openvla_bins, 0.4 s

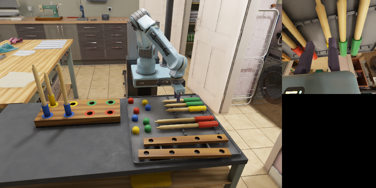R 191 13 1025, 7 87 50, -14 -48 86, 31. Base. Camera 1478, 1 -87 -49

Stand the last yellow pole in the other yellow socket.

173 146 144 133 145 103 109 128 128 128
